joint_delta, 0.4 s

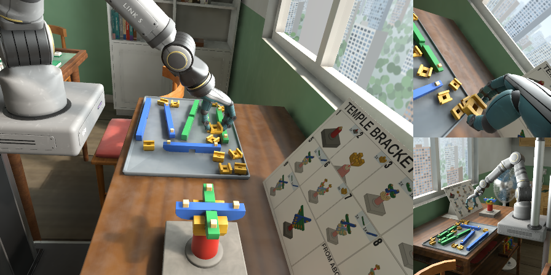R joints 60 28 51 119 -10 10 -24, 499 -47 149, 1 1 -100, 97 25 1, 28, tips 13 19 104, 20 60 105, 6 59 105. Torso joints 588. Base. Camera 398 -684 493, 11 85 -51, 99 -7 10

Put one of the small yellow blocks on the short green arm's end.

R596517479414519564482485t500510498i499495499m500495499 B500500500
